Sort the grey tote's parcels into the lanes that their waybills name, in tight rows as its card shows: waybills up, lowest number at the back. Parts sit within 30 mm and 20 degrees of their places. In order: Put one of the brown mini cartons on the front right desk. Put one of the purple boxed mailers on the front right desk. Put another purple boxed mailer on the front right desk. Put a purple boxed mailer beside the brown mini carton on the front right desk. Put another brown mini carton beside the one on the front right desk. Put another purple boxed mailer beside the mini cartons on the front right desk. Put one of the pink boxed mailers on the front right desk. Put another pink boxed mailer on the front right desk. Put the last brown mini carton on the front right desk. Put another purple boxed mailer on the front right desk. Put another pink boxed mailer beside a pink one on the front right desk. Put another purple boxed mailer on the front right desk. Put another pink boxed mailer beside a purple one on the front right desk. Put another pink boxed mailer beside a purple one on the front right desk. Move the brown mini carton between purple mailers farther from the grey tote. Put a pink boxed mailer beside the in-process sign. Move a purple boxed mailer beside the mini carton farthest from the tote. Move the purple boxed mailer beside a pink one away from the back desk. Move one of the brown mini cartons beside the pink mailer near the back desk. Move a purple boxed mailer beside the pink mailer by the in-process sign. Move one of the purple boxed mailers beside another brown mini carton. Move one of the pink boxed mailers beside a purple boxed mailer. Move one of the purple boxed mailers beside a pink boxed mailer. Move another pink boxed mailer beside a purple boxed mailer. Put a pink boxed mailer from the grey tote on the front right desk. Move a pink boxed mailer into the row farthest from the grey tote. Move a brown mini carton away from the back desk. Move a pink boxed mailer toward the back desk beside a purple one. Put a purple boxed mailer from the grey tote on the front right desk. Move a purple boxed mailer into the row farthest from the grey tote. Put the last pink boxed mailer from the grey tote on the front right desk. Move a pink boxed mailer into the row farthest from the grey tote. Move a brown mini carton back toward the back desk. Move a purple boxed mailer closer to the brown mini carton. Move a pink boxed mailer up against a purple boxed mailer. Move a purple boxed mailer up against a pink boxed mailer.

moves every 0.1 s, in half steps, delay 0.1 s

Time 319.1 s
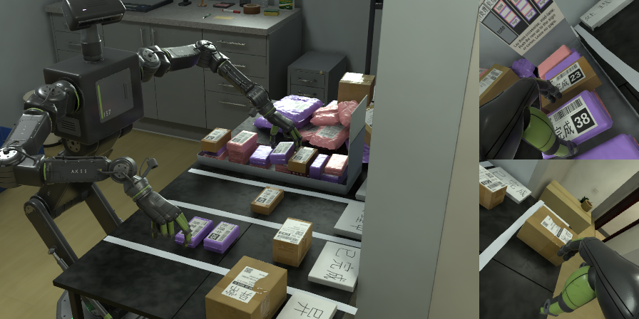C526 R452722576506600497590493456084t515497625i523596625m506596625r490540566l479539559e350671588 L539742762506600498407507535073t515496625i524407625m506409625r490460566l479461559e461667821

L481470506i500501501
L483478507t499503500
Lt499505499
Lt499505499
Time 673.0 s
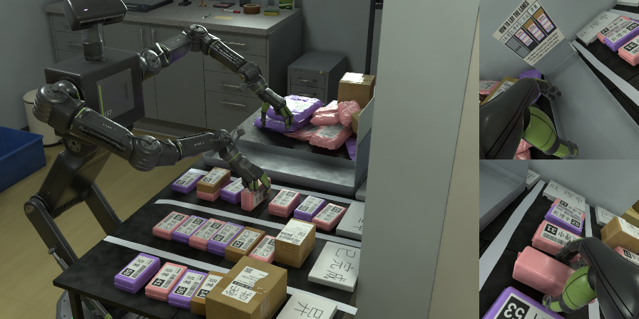C526 R510754699514598516584497446061t515509625i524585626m506584625r490540566l479539560e424696654 L529721765506600497410507544085t515503624i524404625m506403625r490460566l478461559e451652828

Rt500504500i500495500m500495500
Rt500504500i500495500m500495500
Ri500495500m500495500
Rt500504500i500495500m500495500
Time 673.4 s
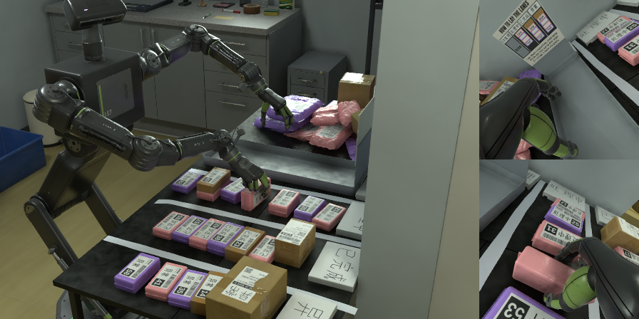C526 R510754699514598516584497446048t515514625i524578626m506578625r490540566l479539560e424696654 L529721765506600497410507544085t515503624i524404625m506403625r490460566l478461559e451652828

Rt500504500i500495500m500495500
Rt500504500i500495500m500495500
Rt500504500i500495500m500495500
Rt500505500i500495500m500495500
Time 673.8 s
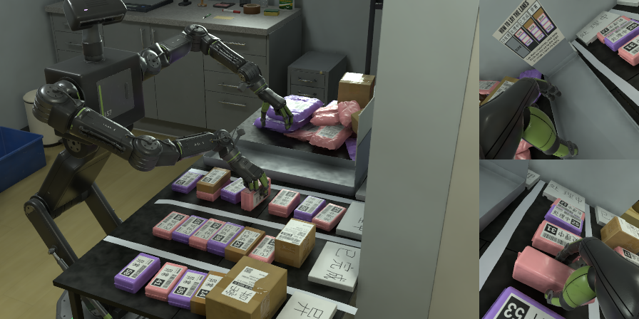C526 R510754699514598516584497446039t515518625i524572626m506572625r490540566l479539560e424695654 L529721765506600497410507544085t515503624i524404625m506403625r490460566l478461559e451652828

Rt499500500i500494500m500501500
Rt500507499i500497499m500497499r500500499
Rt501520496i499492498m500492497r500500497l500500498
Rt503532490i498486496m499486495
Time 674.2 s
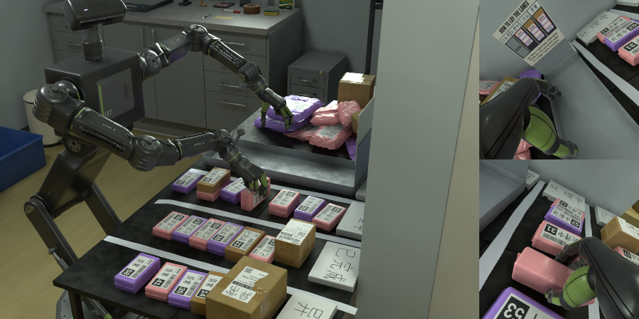C526 R510754699514598516584497446035t515520625i524570625m506571625r490540565l479539559e424695654 L529721765506600497410507544085t515503624i524404625m506403625r490460566l478461559e451652828

Rt503533489i498484495m499485494r500500497l501500497
Rt503533489i498482495m499483494r500500497
Rr500500497l501501497
Rr500500497
Rr500500497l500500498
